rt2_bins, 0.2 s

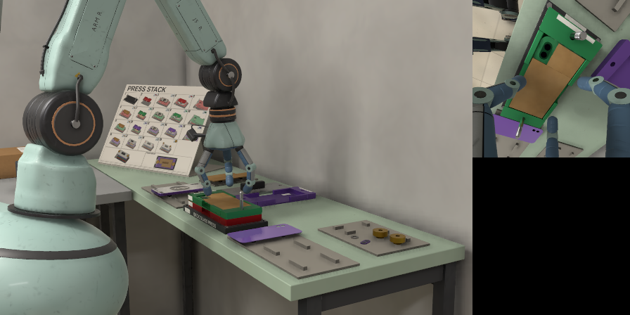R 322 -96 74, 5 -2 -100, 92 -39 5, 81, tips 0 -48 147, 41 26 146, -41 26 146. Base. Camera -693 -953 374, 76 62 -17, 63 -78 -2

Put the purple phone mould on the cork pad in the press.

0 129 133 143 128 128 128 83 128 123 128 131 128 128 125 128 128 128 128 128
